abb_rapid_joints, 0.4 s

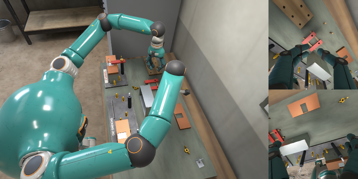R joints 133 34 -78 67 -72 99 -16, 546 20 178, 0 1 -100, -19 -98 -1, 126, tips 0 -92 134, 12 91 135, -12 91 135. L joints 125 79 -82 89 -72 93 -1, 553 286 157, 5 -6 -100, 77 -64 8, 22, tips 0 20 146, 12 -19 147, -12 -19 147. Torso joints 388. Base. Camera 350 -397 854, 8 61 -79, 99 -11 1
T_ROB_R: MoveAbsJ [133.4,34.1,-77.9,66.5,-71.8,98.6,-15.7], vmax, fine, tool0;
T_ROB_R: g_MoveTo 126.1;
T_ROB_R: Set_thumb [0.0,-92.2,134.2];
T_ROB_R: Set_index [11.5,91.0,135.4];
T_ROB_R: Set_middle [-11.5,90.9,135.2];
T_ROB_L: MoveAbsJ [124.8,79.1,-81.9,89.0,-71.6,92.9,-1.3], vmax, fine, tool0;
T_ROB_L: g_MoveTo 21.9;
T_ROB_L: Set_thumb [0.0,20.1,145.5];
T_ROB_L: Set_index [11.5,-18.8,146.8];
T_ROB_L: Set_middle [-11.5,-19.0,146.8];
Set_torso [387.8];
Set_base [0.0,0.0,0.0];

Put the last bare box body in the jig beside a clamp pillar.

T_ROB_R: MoveAbsJ [133.9,22.7,-76.8,64.5,-72.9,95.8,-19.0], vmax, fine, tool0;
T_ROB_R: Set_thumb [0.0,-92.0,134.0];
T_ROB_R: Set_index [11.5,91.1,135.3];
T_ROB_R: Set_middle [-11.5,90.9,135.1];
T_ROB_L: MoveAbsJ [119.4,81.7,-82.4,75.6,-75.0,90.3,-6.5], vmax, fine, tool0;
T_ROB_L: g_MoveTo 22.4;
T_ROB_L: Set_thumb [0.0,19.8,145.8];
T_ROB_L: Set_index [11.5,-19.1,147.1];
T_ROB_L: Set_middle [-11.5,-19.3,147.1];
Set_base [0.0,0.2,0.0];
